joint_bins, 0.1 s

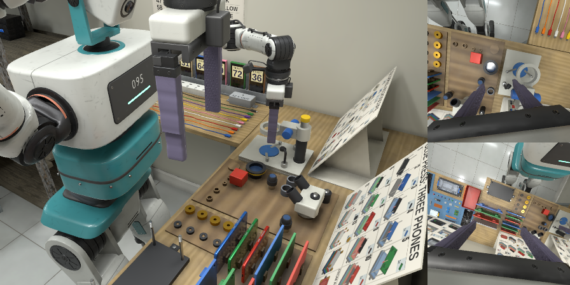R joints 157 35 -125 88 -39 104 -137, 383 -217 1256, 0 0 -100, 0 100 0, 128. L joints 84 59 -76 112 90 -99 60, 420 276 963, 0 1 -100, -14 99 1, 79. Torso joints 366. Base. Camera 551 -603 1503, -29 78 -55, 94 33 -2

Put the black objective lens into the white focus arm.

128 128 128 128 128 128 128 255 121 128 125 136 122 135 146 157 128 128 128 128
